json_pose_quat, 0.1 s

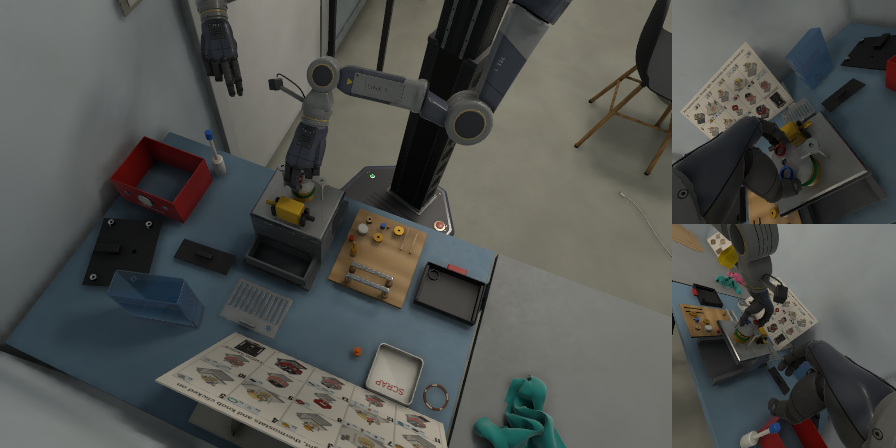R 460 -276 312, 15 22 -97, 55 79 26, 43, tips 16 18 125, 24 76 126, 7 75 126, -10 40 66, -21 39 59. L 495 -29 226, -1 2 -100, -93 -36 0, 50, tips 16 -12 125, 24 -76 126, 7 -77 125, -10 -43 56, -22 -42 51. Base. Camera 898 404 1068, -38 -30 -88, -67 74 4
{"right": {"position": [0.460, -0.276, 0.312], "rotation": [0.038, 0.297, 0.946, 0.126], "gripper": 0.043, "thumb": [0.016, 0.018, 0.125], "index": [0.024, 0.076, 0.126], "middle": [0.007, 0.075, 0.126], "ring": [-0.010, 0.040, 0.066], "little": [-0.021, 0.039, 0.059]}, "left": {"position": [0.495, -0.029, 0.226], "rotation": [0.004, -0.823, 0.568, 0.009], "gripper": 0.050, "thumb": [0.016, -0.012, 0.125], "index": [0.024, -0.076, 0.126], "middle": [0.007, -0.077, 0.125], "ring": [-0.010, -0.043, 0.056], "little": [-0.022, -0.042, 0.051]}, "base": [0.000, 0.000, 0.000]}

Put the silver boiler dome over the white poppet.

{"right": {"gripper": 0.042, "thumb": [0.016, 0.018, 0.124], "middle": [0.006, 0.074, 0.125]}, "left": {"position": [0.495, -0.029, 0.221], "gripper": 0.035, "thumb": [0.018, -0.045, 0.118], "index": [0.022, -0.058, 0.122], "middle": [0.006, -0.061, 0.120], "ring": [-0.010, -0.042, 0.056], "little": [-0.021, -0.041, 0.052]}}
